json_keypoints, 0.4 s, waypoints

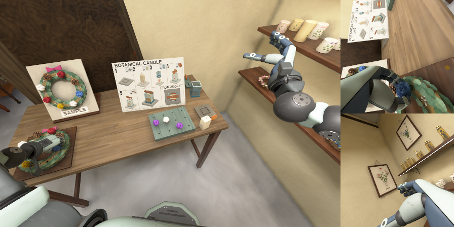R 554 -205 498, 80 60 0, 55 -74 39, 81, tips 13 -10 103, 18 89 104, 3 90 105, -11 90 102. L 349 589 71, 16 45 -88, -92 40 3, 29, tips 13 -17 104, 21 -58 105, 6 -58 106, -8 -36 46. Base. Camera 130 10 673, 63 7 -77, 11 -99 0
{"right": {"points": [457.7, -276.2, 497.9, 526.4, -167.4, 478.9, 581.6, -242.0, 517.7], "thumb": [12.5, -10.3, 103.3], "index": [17.8, 89.0, 104.3], "middle": [3.3, 89.6, 105.3], "ring": [-10.6, 89.9, 102.2]}, "left": {"points": [329.2, 534.3, 176.4, 326.6, 598.4, 72.1, 371.2, 579.1, 70.5], "thumb": [12.9, -16.7, 104.5], "index": [20.8, -58.2, 105.5], "middle": [5.8, -57.5, 105.7], "ring": [-8.4, -36.0, 46.5]}, "base": [0.0, 0.0, 0.000]}

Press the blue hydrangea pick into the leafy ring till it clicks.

{"right": {"points": [457.0, -277.1, 497.6, 525.8, -168.3, 478.8, 581.0, -242.9, 517.6]}, "left": {"points": [329.0, 533.3, 173.5, 325.2, 598.2, 69.4, 372.5, 577.9, 67.8], "thumb": [12.7, -14.0, 104.4], "index": [19.7, -59.3, 105.2], "middle": [5.2, -58.6, 105.8], "ring": [-8.3, -35.5, 46.8]}}
